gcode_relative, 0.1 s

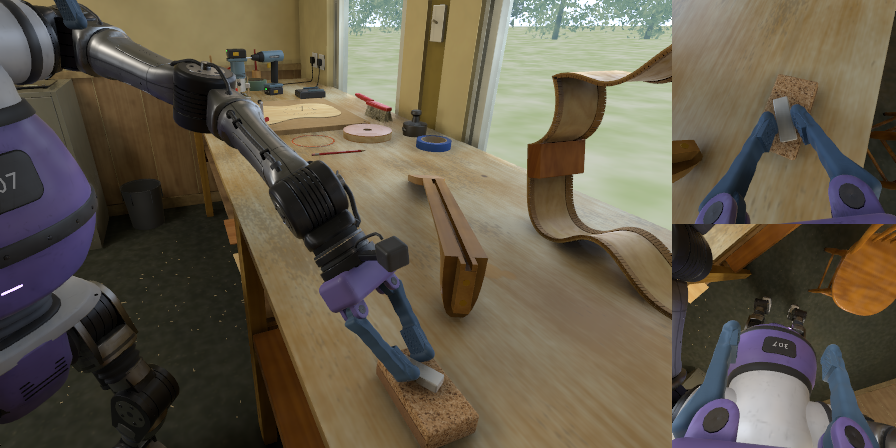R 307 24 1241, 0 0 -100, 0 -100 0, 100. L 780 28 913, 67 -17 -72, -25 -97 0, 19. Camera 833 -307 1249, -35 81 -46, 92 40 1

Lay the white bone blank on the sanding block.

T2 G91 G1 X0.0 Y0.0 Z0.0 A0.0 B0.0 C0.0 S31.9
